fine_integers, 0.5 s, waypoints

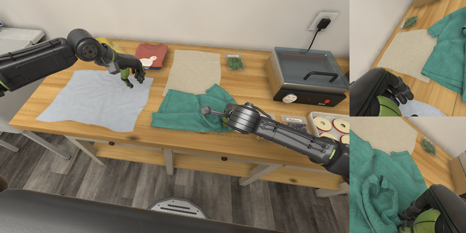R 465 -140 870, 0 -1 -100, 99 -16 0, 0, tips 15 41 126, 22 53 126, 5 52 127, -13 47 122, -28 49 109. L 536 224 975, 0 -1 -100, -78 63 -1, 26, tips 15 -26 124, 21 -66 125, 4 -67 125, -12 -67 122, -28 -69 110. Base. Head 8 56. Camera 106 11 1427, 55 8 -83, 14 -99 0
46547,-13971,86952,23889,20239,-79,0,1509,4080,12588,2234,5254,12633,491,5227,12699,-1285,4725,12170,-2772,4877,10929,53617,22395,97466,13455,-28315,145,2552,1470,-2635,12430,2067,-6637,12531,424,-6738,12525,-1235,-6740,12158,-2787,-6899,10961,0,0,0,1405,9765

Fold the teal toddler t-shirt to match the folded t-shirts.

44707,-15242,88952,22799,21455,-64,0,2116,9028,9647,1749,2370,11067,496,3613,11776,-1280,4778,12157,-2763,4873,10929,53619,22336,97492,13455,-28318,135,2550,1452,-2653,12416,2064,-6631,12533,427,-6731,12528,-1257,-6782,12128,-2783,-6917,10962,-1,28,1,1386,9765
